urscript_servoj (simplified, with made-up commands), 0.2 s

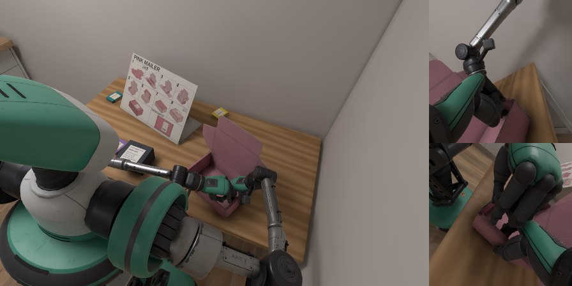R joints 9 66 -22 103 86 -71 -64, 370 -327 30, -4 -20 -98, 18 96 -20, 7, tips 16 33 125, 23 56 124, 6 56 124, -10 43 57, -22 41 51. L joints 44 2 -82 92 18 -32 27, 320 -301 93, 17 -45 -87, -29 82 -48, 0, tips 21 -44 81, 17 -49 125, 6 -44 74, -10 -40 66, -22 -39 60. Torso joints 357. Base. Camera -160 -376 937, 64 20 -74, 37 -93 6
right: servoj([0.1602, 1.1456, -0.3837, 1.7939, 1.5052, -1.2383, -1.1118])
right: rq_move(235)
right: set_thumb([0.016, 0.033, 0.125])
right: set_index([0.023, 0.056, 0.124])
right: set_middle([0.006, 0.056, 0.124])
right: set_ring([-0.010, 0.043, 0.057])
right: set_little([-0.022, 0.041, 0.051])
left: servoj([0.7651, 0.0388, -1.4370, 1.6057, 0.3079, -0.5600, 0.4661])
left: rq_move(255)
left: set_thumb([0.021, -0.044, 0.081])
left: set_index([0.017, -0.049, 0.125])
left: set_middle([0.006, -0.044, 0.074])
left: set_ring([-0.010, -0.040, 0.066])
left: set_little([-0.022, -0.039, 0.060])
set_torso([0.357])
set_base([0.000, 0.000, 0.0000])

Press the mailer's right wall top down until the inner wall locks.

right: servoj([0.1598, 1.1441, -0.3822, 1.7882, 1.5106, -1.2379, -1.1185])
right: rq_move(255)
right: set_thumb([0.016, 0.041, 0.123])
right: set_index([0.023, 0.053, 0.123])
right: set_middle([0.006, 0.055, 0.124])
right: set_ring([-0.010, 0.043, 0.056])
right: set_little([-0.021, 0.041, 0.052])
left: servoj([0.7558, 0.0384, -1.4441, 1.5860, 0.3039, -0.5512, 0.4639])
left: set_index([0.017, -0.048, 0.125])
left: set_little([-0.022, -0.039, 0.059])
set_base([0.000, 0.000, -0.0002])
